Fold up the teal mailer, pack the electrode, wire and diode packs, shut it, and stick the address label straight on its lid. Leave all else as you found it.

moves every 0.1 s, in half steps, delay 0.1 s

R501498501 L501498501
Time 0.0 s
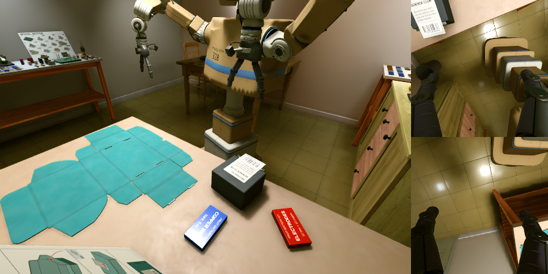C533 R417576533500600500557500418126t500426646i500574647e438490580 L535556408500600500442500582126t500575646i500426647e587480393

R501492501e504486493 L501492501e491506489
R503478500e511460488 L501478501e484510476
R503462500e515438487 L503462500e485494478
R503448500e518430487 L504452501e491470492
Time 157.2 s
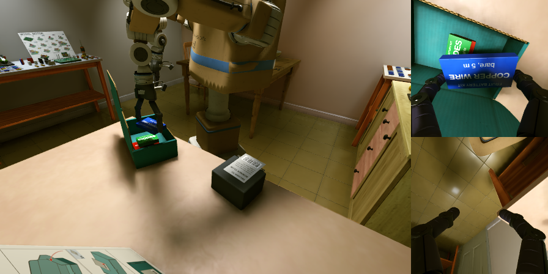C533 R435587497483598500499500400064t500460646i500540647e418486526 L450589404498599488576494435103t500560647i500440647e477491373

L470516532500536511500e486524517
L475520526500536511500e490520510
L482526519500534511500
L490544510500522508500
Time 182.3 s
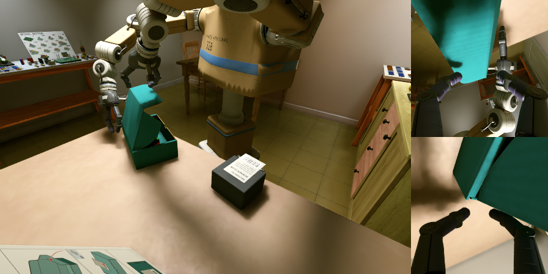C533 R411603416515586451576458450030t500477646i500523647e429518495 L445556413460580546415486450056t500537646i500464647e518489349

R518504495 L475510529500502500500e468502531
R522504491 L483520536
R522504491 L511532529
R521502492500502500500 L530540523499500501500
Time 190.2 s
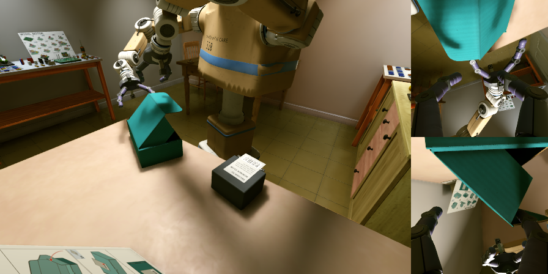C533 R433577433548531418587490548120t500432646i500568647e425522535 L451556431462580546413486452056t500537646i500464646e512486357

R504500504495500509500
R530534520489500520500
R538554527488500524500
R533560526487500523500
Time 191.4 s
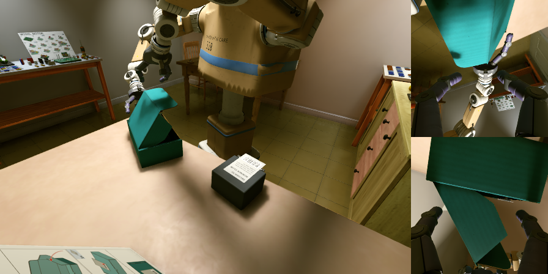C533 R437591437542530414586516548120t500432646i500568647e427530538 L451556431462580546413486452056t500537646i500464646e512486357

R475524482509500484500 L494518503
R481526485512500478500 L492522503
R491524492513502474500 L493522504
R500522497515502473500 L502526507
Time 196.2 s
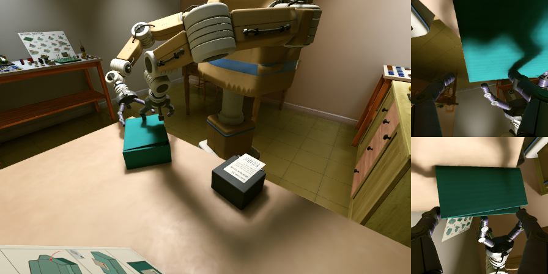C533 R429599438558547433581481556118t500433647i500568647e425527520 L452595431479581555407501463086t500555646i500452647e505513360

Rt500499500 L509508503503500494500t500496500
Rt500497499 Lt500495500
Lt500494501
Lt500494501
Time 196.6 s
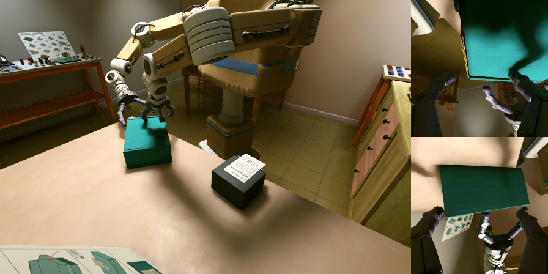C533 R429599438558547433581481556118t500433647i500568647e425527520 L453596431482580557407506463085t500554645i500452647e505514360

R500494506t500506500i500494500 L506502500499502499500t500493501
R485474530t500513500i500488500 L506500503495500511500
R471450558i500489500 L504496507492500526500t500495500
R476428560500498500500t500507500i500489500 L503498506490500534500e508502488
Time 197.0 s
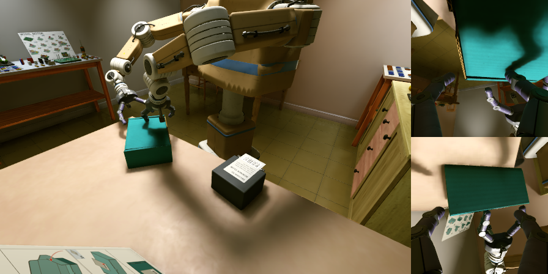C533 R428597440557547433581481556107t500438646i500562647e425526523 L453597431479581555407501464079t500548646i500452647e505514360

R486418547t500504500i500489500 L500506500490500537500t500501500
R495444526t500504500i500489500 L497510497491500533500t500503500
R500478508t500505500i500489500 L493510493492500526500
Rt500507500i500488500 L484504491496500516500
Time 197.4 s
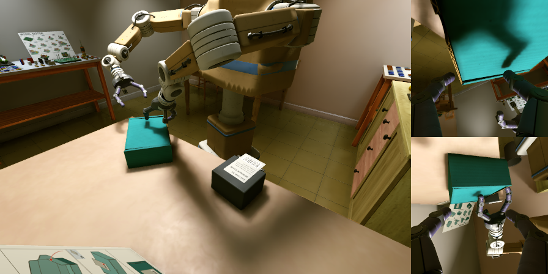C533 R423584450558547433581481556085t500447646i500549647e424515533 L452598432460577550410476465078t500547646i500452647e507516357

Rt500508500i500488500 L476498488
Rt500508500i500488500 L474498487
Rt500508500i500488500 L474498487
Rt500507500i500488500 L473496485
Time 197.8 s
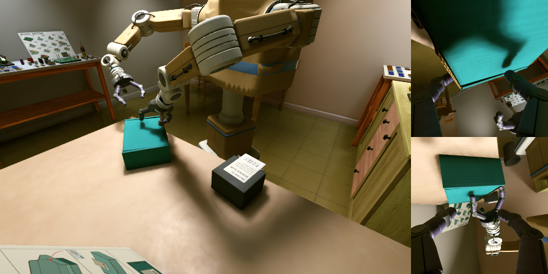C533 R423584450558547433580481556063t500456646i500535647e424515532 L447599430455575548411469465080t500548646i500452647e508517357

Rt500511500i500494500 L478492485t500494500i500499500
Rt500512500i500495500 L501470487t500488500
Rt500512500 L521442487
Rt500503499i500492498e500502494 L528420476t500489500e523438470
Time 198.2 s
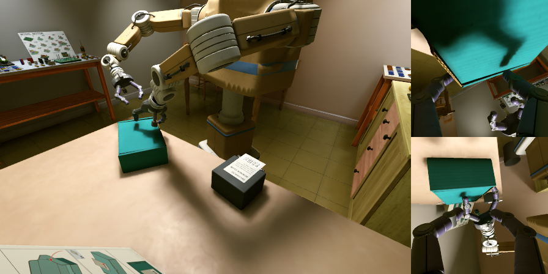C533 R423584450558547433580481556040t500468646i500525647e424515532 L443597427455575549411469465075t500543646i500451647e508516357

Rt500512496i500479492 L526418469t500489500e527436471
Rt500506499i500493498 L515448478t500489500
Rt500513497i500487496 Lt500497499i500506499
Rt500497502i500512504 L501496499t500489496i500525497
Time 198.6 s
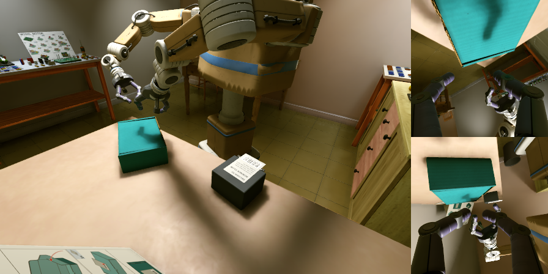C533 R423583450558547433580481556017t500478644i500512643e424515532 L447583422454575548412469465063t500530646i500451647e512505351

Lt500496500i500509500
Li500512500
Lt500503502i500509501
Lt500489496i500522495
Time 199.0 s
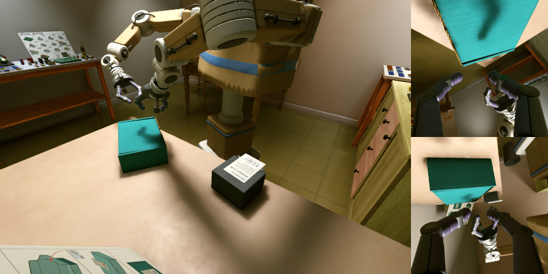C533 R423584450558547433580481556026t500477646i500520646e424515532 L447582422455575548411469465041t500523645i500465646e513504351

Lt500500501i500502500
Lt500500501i500502500
Lt500506502i500497502 B499499504
Li500501501 B498497514
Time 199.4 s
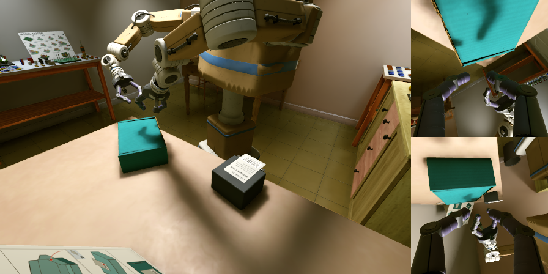C533 R423584450558547433580481556029t500477646i500522646e424515532 L447582422455575548411469465028t500521646i500476646e513504351

B497495527
B495492540
B494490550
B493488560
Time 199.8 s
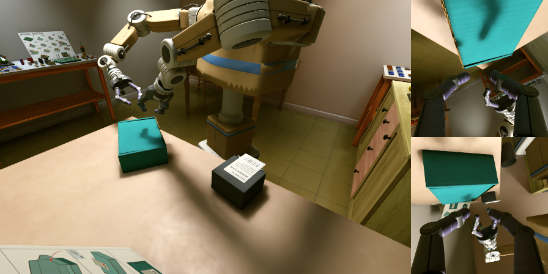C533 R425584444563547438576481562029t500477646i500522646e419515526 L450582418451575545414469459030t500523646i500477646e521504352

B492486569
B491485574
B491484577
B491484579
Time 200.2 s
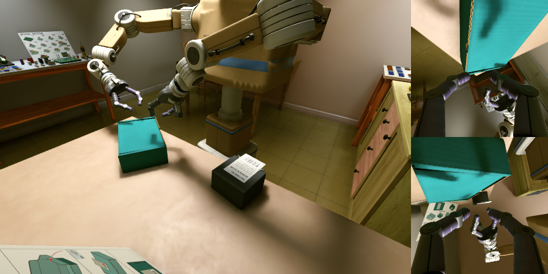C533 R430583432572547449565481574029t500477646i500522646e409515509 L459582410445575536422469445030t500523646i500477646e543504358

B491484577
B492486570
B493487565
B493488557
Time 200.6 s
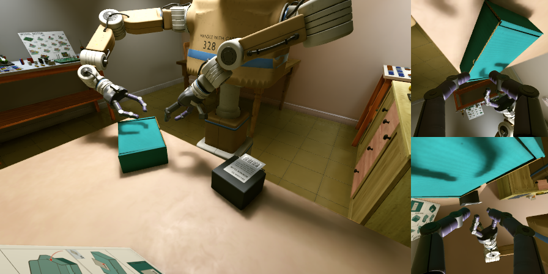C533 R439584416582547467546481587029t500477646i500522646e402515487 L473582402438575523437469429030t500523646i500477646e567504370

B494490548
B496493536
B497495524
B499498510
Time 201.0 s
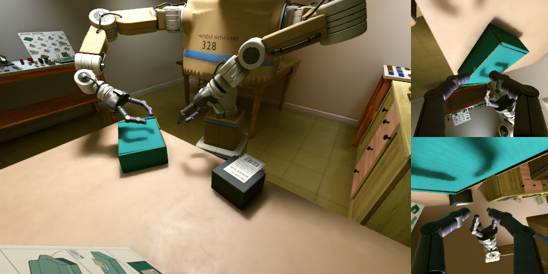C533 R449583406586547482530481593029t500477646i500522646e400515472 L485582398435575512450469419030t500523646i500477646e580504380

hold
hold
hold
hold
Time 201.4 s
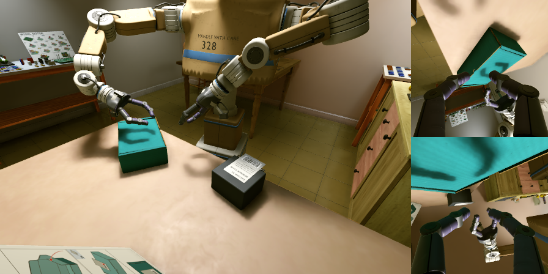C533 R450584405587547483529481594029t500477646i500522646e400515470 L486582397435575511452469418030t500523646i500477646e582504382

L518498498509488505500t500497499i500504499
L534498496519476509500t500490497i500514496
L541498494522472512500t500495499i500507498
L541498494523472513500t500489497i500515495
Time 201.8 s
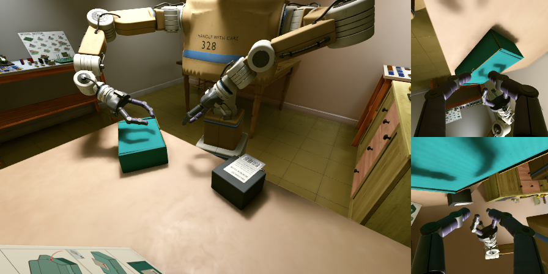C533 R450584405587547483529481594029t500477646i500522646e400515470 L489582397431572510460473412022t500520645i500481645e587507381

L538500495523472513500t500505502i500493503
L537500496524472512500
L535500497524472512500
L534500496523472513500
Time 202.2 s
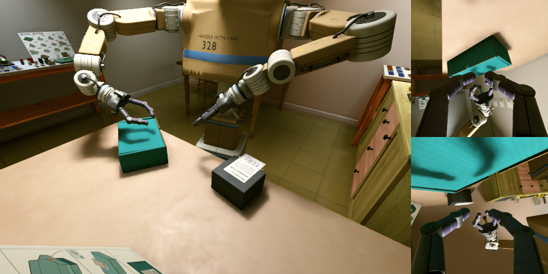C533 R450583405587547483529481594029t500477646i500522646e400515470 L496582395424565506479485404013t500516645i500486645e601514381

L531500496522472512500
L531500496522474512500i500499500
L530502498523474513500
L530502498523472513500e540526518
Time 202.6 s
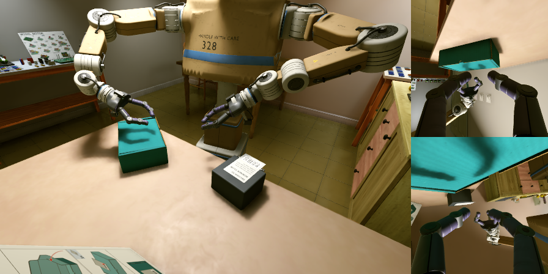C533 R450583405587547483529481594029t500477646i500522646e400515470 L503583394418558500500501400025t500521646i500479647e612521384

L528500496522472515500e537524519
L527500498522472515500
L525502499523472513500
L524500498523472513500
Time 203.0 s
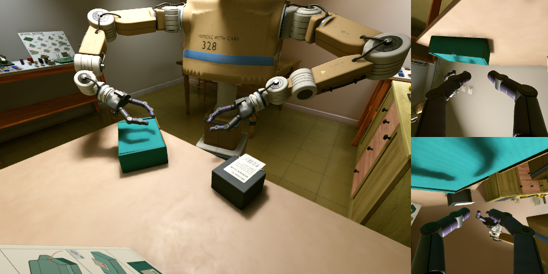C533 R450584405587547483529481594029t500477646i500522646e400515470 L509583393413549491522521405026t500521646i500479647e621526388

L521500498523474513500
L521500498523474516500
L521502498523472516500
L520502499523472513500
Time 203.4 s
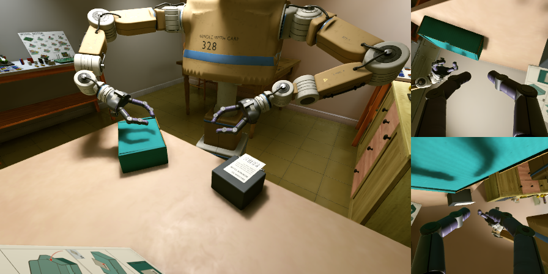C533 R450583405587547483529481594029t500477646i500522646e400515470 L513583392412543482535537414026t500521646i500479647e627532393

L518500498523474513500
L518500498523474513500
L518502498523474513500
L520502499525474515500
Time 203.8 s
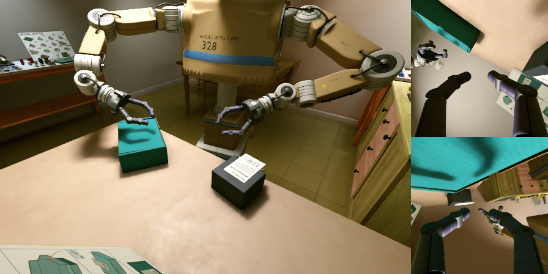C533 R450583405587547483529481594029t500477646i500522646e400515470 L518584391412538470547557433026t500521646i500479647e630537398

L521500498523472516500
L520500497522472515500
L521502495523474513500e499518513
L524502495525474515500e502512510
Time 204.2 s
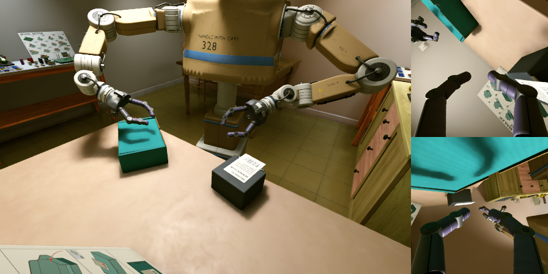C533 R450583405587547483529481594029t500477646i500522646e400515470 L522585389415535460552573455026t500521646i500479647e632543402

L528502493525474515500
L531502493525474515500
L536502490525474515500
L541504489526474513500
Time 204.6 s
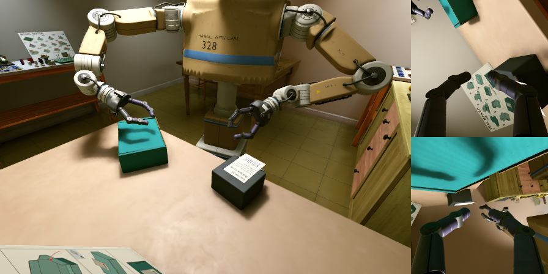C533 R450583405587547483529481594029t500477646i500522646e400515470 L528586387420535451550584479026t500521646i500479647e634545405

L548504487526474513500
L552504486526474513500
L560504482526476513500
L566504479523476513500
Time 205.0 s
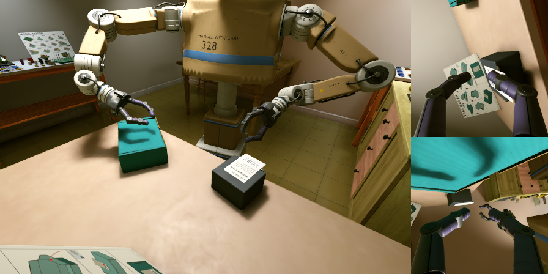C533 R450583405587547483529481594029t500477646i500522646e400515470 L536587385426537444544590502026t500521646i500479647e639544409

L571504479522478512500
L564504481519482509500
L538502489511490505500
L514498497
